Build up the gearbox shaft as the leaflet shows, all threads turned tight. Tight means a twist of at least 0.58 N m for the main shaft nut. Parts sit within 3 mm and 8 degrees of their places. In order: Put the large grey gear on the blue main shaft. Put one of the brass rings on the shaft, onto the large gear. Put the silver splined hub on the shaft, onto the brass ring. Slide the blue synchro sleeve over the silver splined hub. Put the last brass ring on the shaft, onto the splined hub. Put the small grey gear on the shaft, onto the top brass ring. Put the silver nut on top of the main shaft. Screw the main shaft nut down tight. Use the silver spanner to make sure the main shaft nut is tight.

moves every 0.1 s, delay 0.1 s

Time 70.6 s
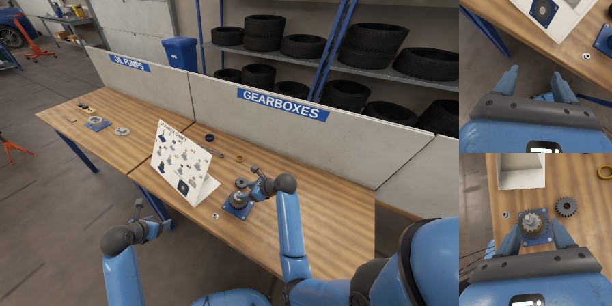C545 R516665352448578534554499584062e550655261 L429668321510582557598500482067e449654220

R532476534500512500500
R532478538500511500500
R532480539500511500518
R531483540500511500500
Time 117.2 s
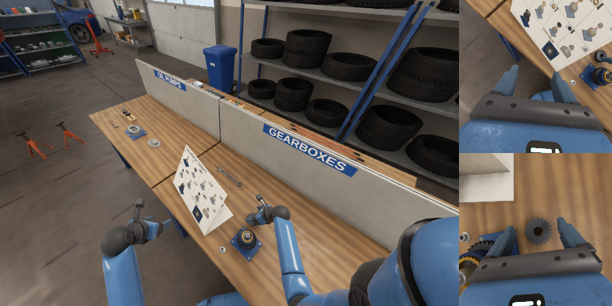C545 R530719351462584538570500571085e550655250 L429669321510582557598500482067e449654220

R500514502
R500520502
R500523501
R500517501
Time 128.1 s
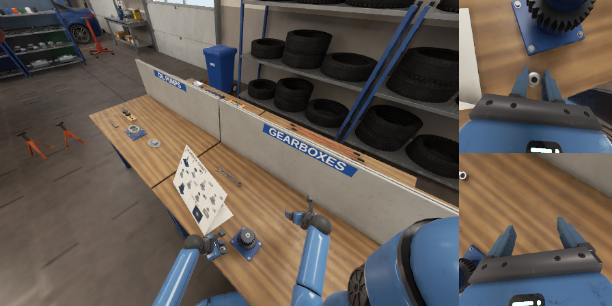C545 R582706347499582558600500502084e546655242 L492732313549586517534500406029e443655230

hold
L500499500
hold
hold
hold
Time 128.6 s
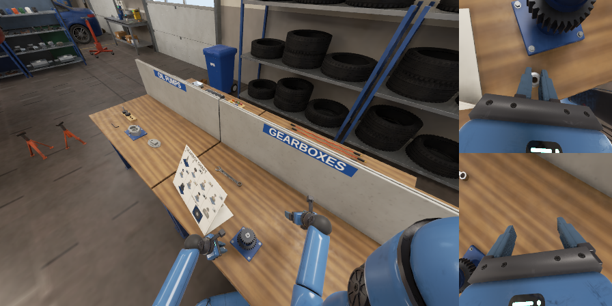C545 R582706347499582558600500502084e546655242 L492732313549586517534500406018e443655230

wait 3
L500493500
L500484500
L502472501500499500500
L506461502500498500500
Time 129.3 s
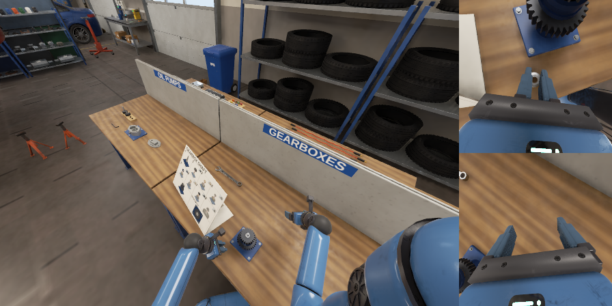C545 R582706346499582558600500502084e546655242 L492727313549585518534500406018e443655229

L512454502500498500500
L518452504
L526455507
L533461508
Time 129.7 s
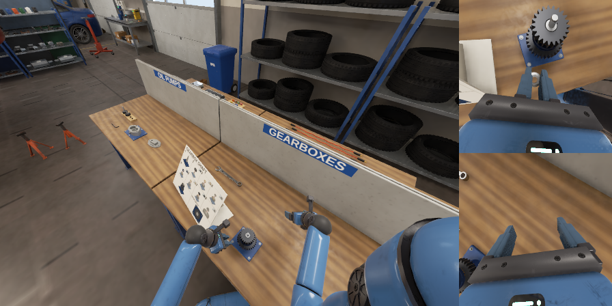C545 R582706347499582558600500502084e546655242 L499707315548586519536500407018e442655228

L540468510500501500500
L543476511500502500500
L539488509500503500500
L531499506
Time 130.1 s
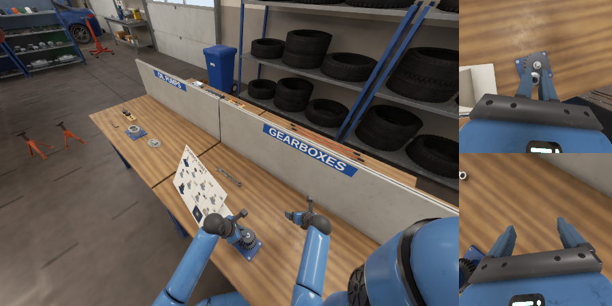C545 R582706346499582558600500502084e546655242 L516694319548586518534500406018e447655239

L517506504500501499500
L506509501
L500506500
hold
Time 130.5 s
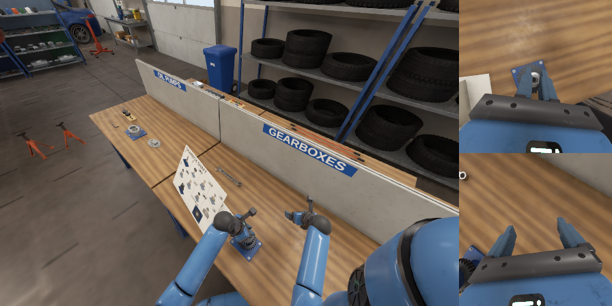C545 R582706346499582558600500502084e545655242 L523697321549586517533500406018e450655244

hold
hold
L500500500
hold
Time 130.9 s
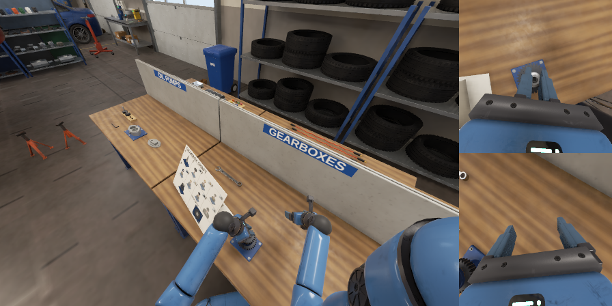C545 R582706347499582558600500502084e546655242 L523697321549585517533500406018e451655244

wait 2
L500500500
L501502500
L501504500
L500505500
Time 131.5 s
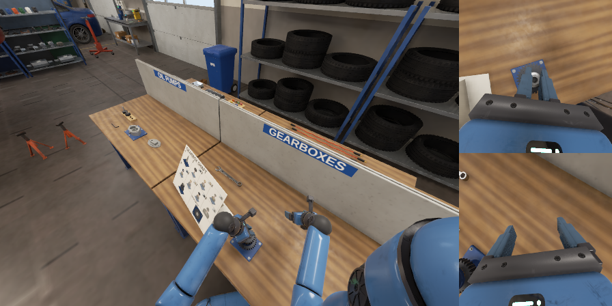C545 R582706347499582558600500502084e546655242 L523698321549585517533500406018e451655244

L499505500
L500505500
L500505500
L500504500
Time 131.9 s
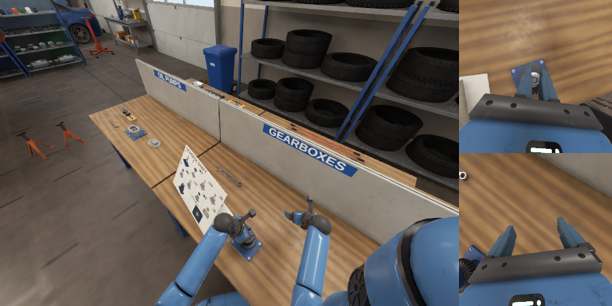C545 R582706347499582558600500502084e546655242 L523700321549586517533500406018e451655244

hold
hold
L500501500500500500511
hold
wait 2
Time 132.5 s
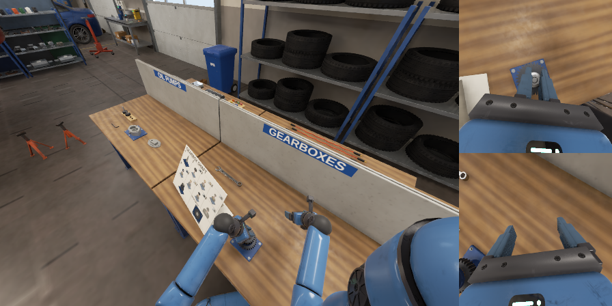C545 R582706347499582558600500502084e546655242 L523701321549585517533500406018e451655244

hold
hold
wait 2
L500500500499500502500
L499500500498500504500
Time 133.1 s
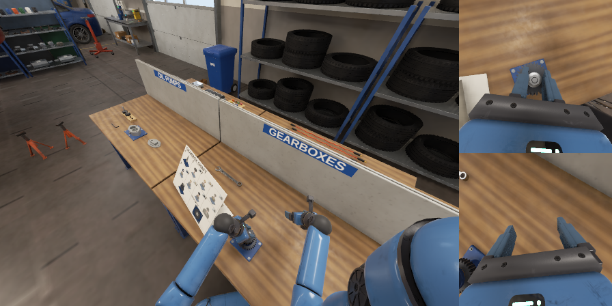C545 R582706347499582558600500502084e546655242 L523701321549585517533500406029e451655244

L499500500497500508500
L499501499496500512500
L499501499495500514500
L498501499495500515500
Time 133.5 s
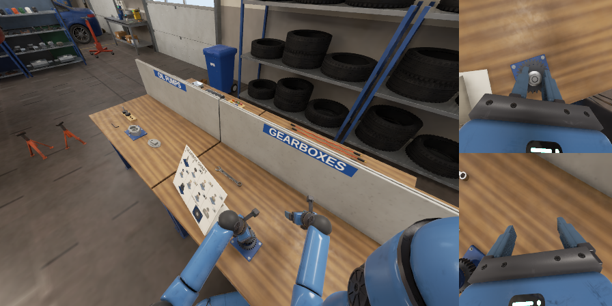C545 R582706347499582558600500502084e546655242 L522702321538591513533500406029e454654248

L497501499495500516500
L497501499495500516500
L497500499495500515500
L498500499495500513500
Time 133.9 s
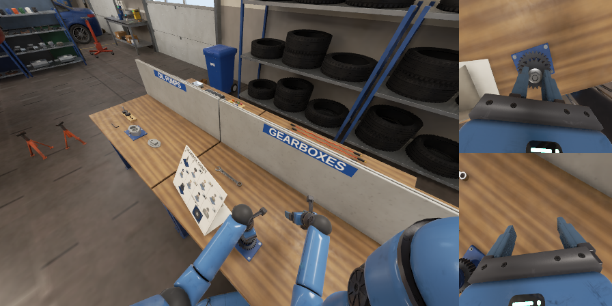C545 R582706347499582558600500502084e546655242 L521702320516599506533500406029e461651255

L498500499496500510500
L499500499498500506500
hold
hold
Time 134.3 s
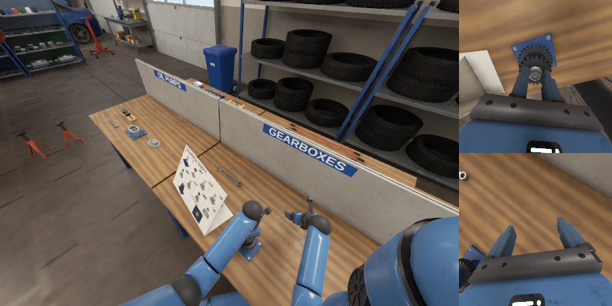C545 R582706346499582558600500502084e545655242 L520702320500600500533500406029e467648260

hold
L500500500500500500471
L500500500
hold
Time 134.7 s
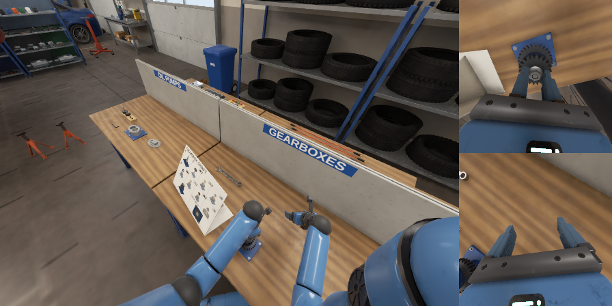C545 R582706347499582558600500502084e546655242 L520702320500600500533500406029e467648260

hold
hold
hold
L500500499500512500500
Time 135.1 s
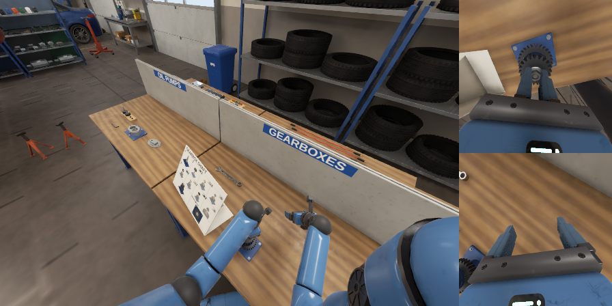C545 R582706346499582558600500502084e546655242 L520702320500600500533500406018e467648260

L500500499500533500500
L500500500500547500500
L500500500500551500500
L500500500500552500500
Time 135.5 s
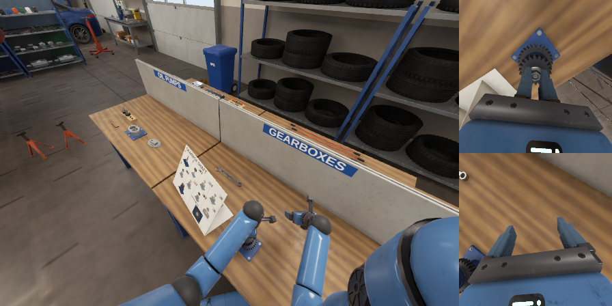C545 R582706347499582558600500502084e546655242 L520702320500600500481500402018e467648260

L500500500500552500500
L500500500500552500500
L500500501500552500500
L500500501500552500500
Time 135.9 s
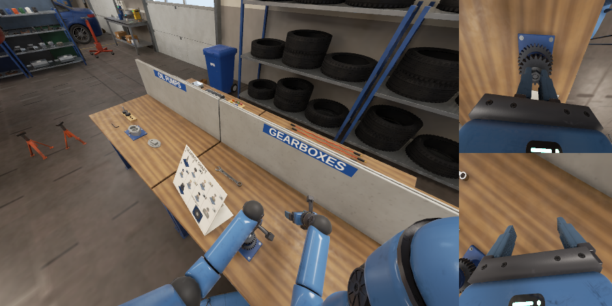C545 R582706347499582558600500502084e546655242 L520703320500600500416500445018e467648260

L500500501500552500500
L501500501500552500500
L501500501500552500500
L501500501500552500500
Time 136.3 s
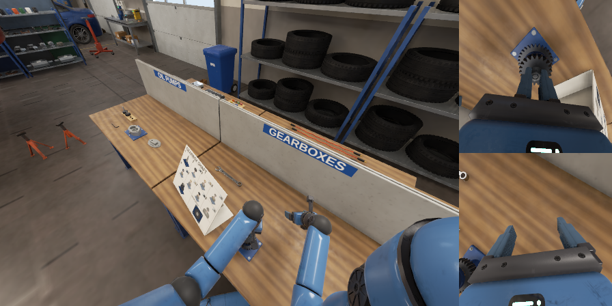C545 R582706347499582558600500502084e546655242 L520703320500600500402500521018e467648260

L501500501500552500500
L502500501500552500500
L502500501500552500500
L502500501500552500500
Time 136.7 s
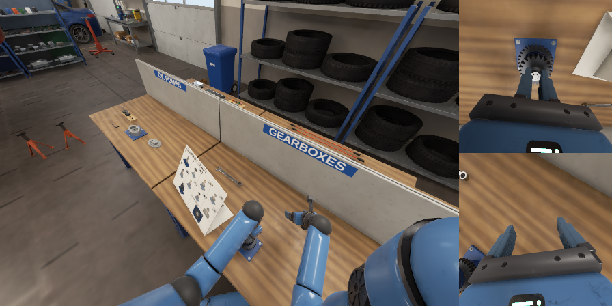C545 R582706347499582558600500502084e546655242 L520703320500600500447500585018e468648260

L502500500500552500500
L502500500500552500500
L502500500500552499500
L502500500500552499500
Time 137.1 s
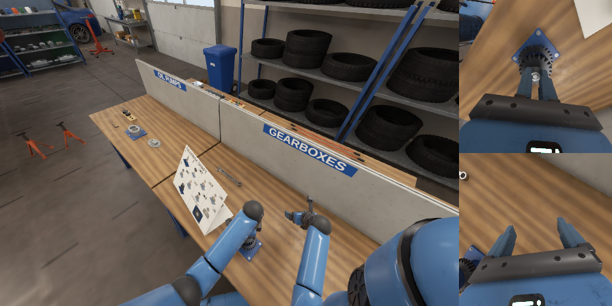C545 R582706346499582558600500502084e546655242 L520703320500600500523500597018e468648260

L502500500500552500500
L502500499500552500500
L502500499500552500500
L502500499500552500500
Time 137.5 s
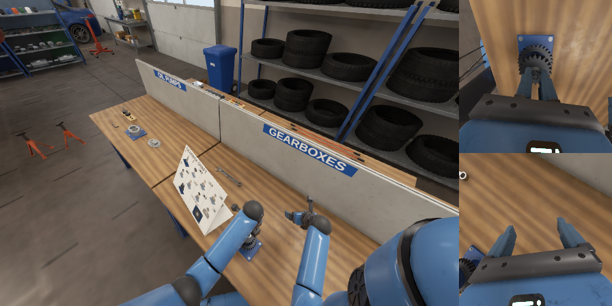C545 R582706346499582558600500502084e546655242 L520703320500600500586500552018e468648260

L502500499500552500500
L501500499499552500500
L501500499499552500500
L501500499500540500511
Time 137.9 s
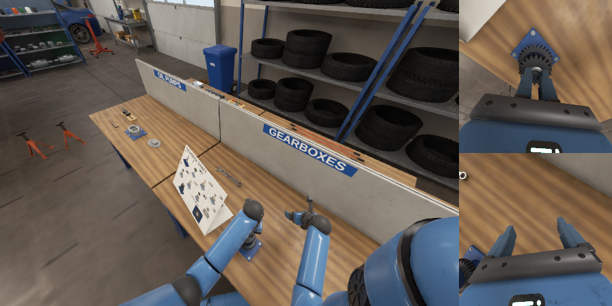C545 R582706347499582558600500502084e546655242 L520703320500600500597500475018e468648260

L501500499500519500500
hold
hold
hold
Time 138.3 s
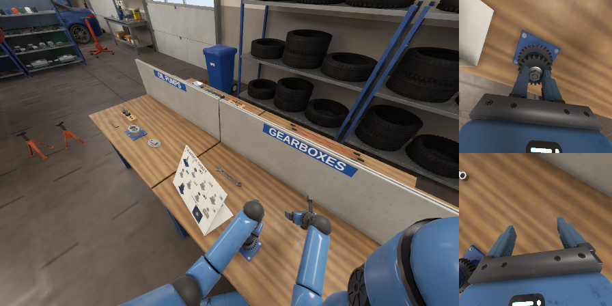C545 R582706347499582558600500502084e546655242 L520703320500600500587500450029e467648260

hold
L499499500500479500500
L499499500500458500500
L500500500500451500500
L500500499500450500500
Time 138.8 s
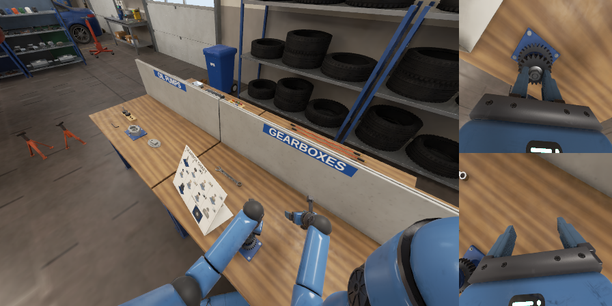C545 R582706347499582558600500502084e546655242 L520703320500600500598500480029e467648260

L500500499500450500500
L500500500500451500500
L500500500500451500500
L500500500500450500500
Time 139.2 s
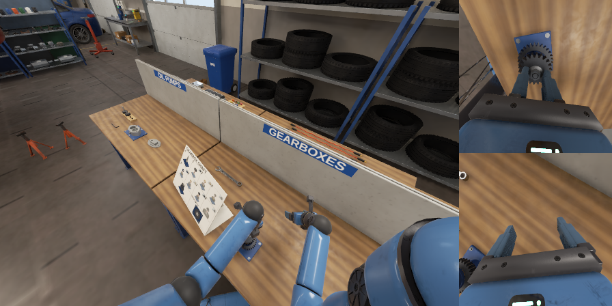C545 R582706347499582558600500502084e546655242 L520703320500600500585500553029e467648260

L500500500500450500500
L500499500500451500500
L500499500500451500500
L500500500500450500500
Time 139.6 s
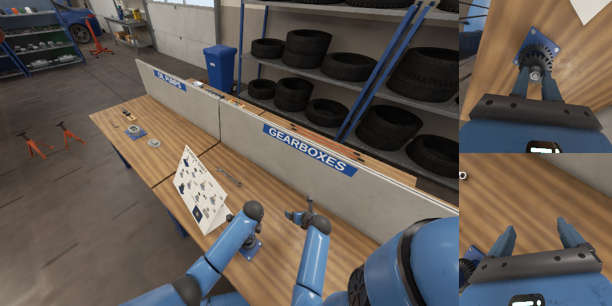C545 R582706347499582558600500502084e546655242 L520703320500600500525500597029e467648260

L500500500500450500500
L500500500500450500500
L500500500500451500500
L500500499500451500500
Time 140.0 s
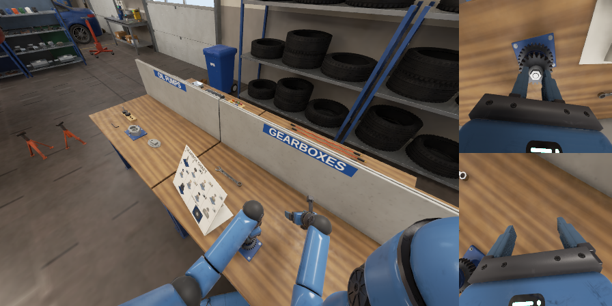C545 R582706347499582558600500502084e546655242 L520703320500600500451500587029e467648260

L500499499500450500500
L500499500500450500500
L500500500500450500500
L500500500500451500500
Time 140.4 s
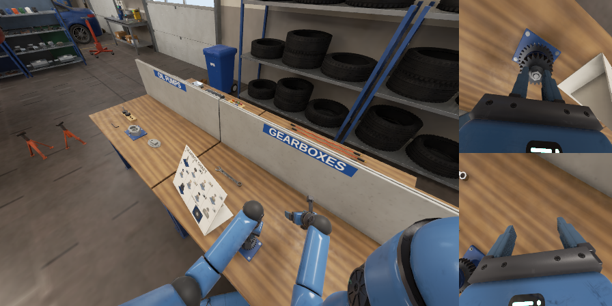C545 R582706347499582558600500502084e546655242 L520703320500600500404500530029e467648260

L500500500500451500500
L500500500500454500500
L500500500500471500500
L500499500500490500500
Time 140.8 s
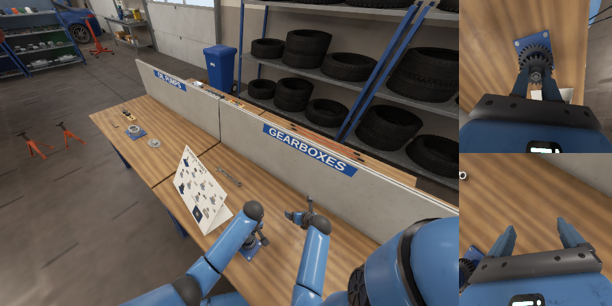C545 R582706347499582558600500502084e546655242 L520703320500600500409500458029e467648260

hold
L500500500500500500471
hold
hold
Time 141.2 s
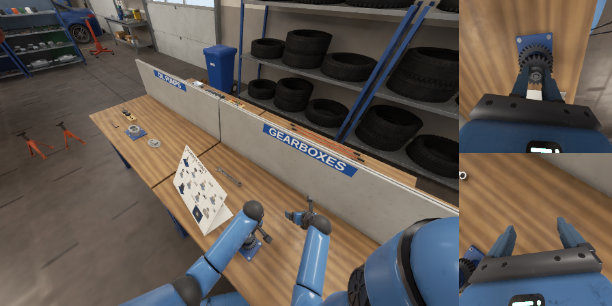C545 R582706347499582558600500502084e546655242 L520703320500600500414500450029e467648260

hold
hold
hold
L501499500500504500500
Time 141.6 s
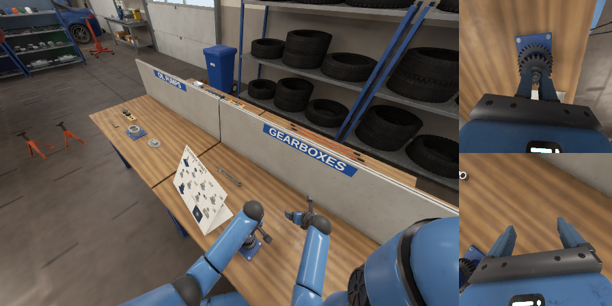C545 R582706347499582558600500502084e546655242 L520703320500600500414499450018e468648260

L501499500500522499500
L501499500500540499500
L501499500500548500500
L501499500500550500500
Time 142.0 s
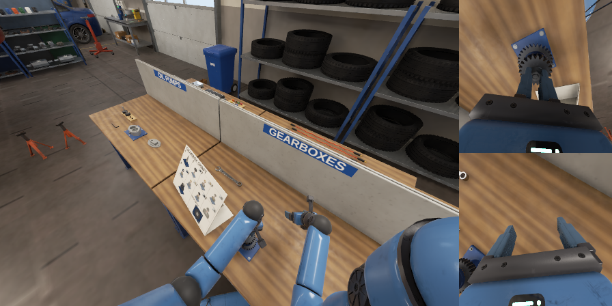C545 R582706347499582558600500502084e546655242 L520703320500600500401500488018e468648260

L501499500500550499500
L501499500500550499500
L501499500500550500500
L501499500500550500500
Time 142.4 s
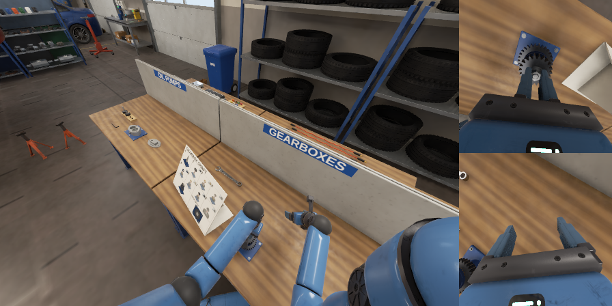C545 R582706346499582558600500502084e546655242 L520703320500600500420500560018e467648260

L501499500500550499500
L501499500500550500500
L502499500500550500500
L502499500500550500500
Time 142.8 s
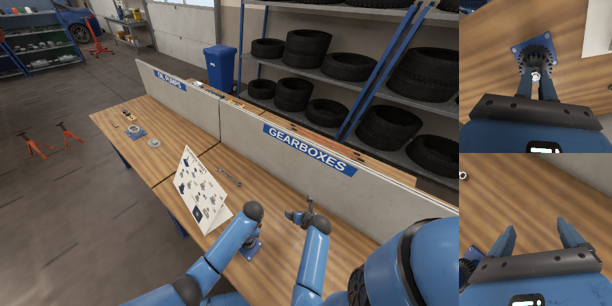C545 R582706346499582558600500502084e546655242 L520703320499600500484500599018e467648260

L502499500500549500500
L502499500500549500500
L501499500499550500500
L501499500499550500500
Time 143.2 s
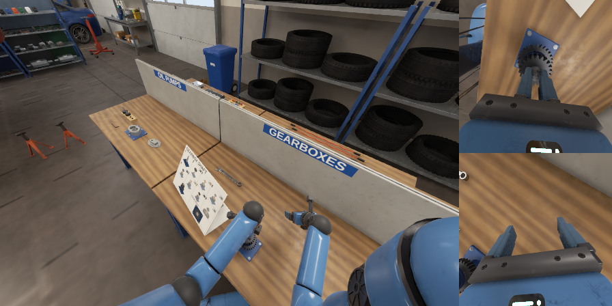C545 R582706346499582558600500502084e546655242 L520703320500600500556500583018e468648260

L501499499500550500500
L501499499500550500500
L501499499500550500500
L501499499500549500500
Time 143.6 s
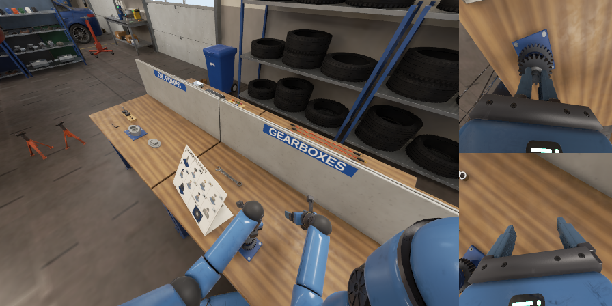C545 R582706346499582558600500502084e546655242 L520703320500600500598500520018e467648260

L501499499500549500500
L501499499500547500511
L501499499499529500500
hold
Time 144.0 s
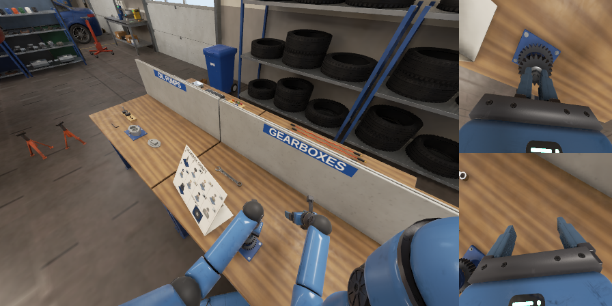C545 R582706346499582558600500502084e546655242 L520703320500600500588500453018e467648260

L500500500500501500500
hold
hold
hold
L500500500500478500500
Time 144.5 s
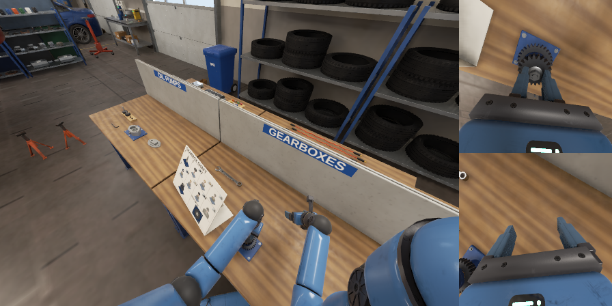C545 R582706347499582558600500502084e545655242 L520703320500600500587500450029e467648260

L500499499500455500500
L500499499500448500500
L500500500500448500500
L500500500500447500500
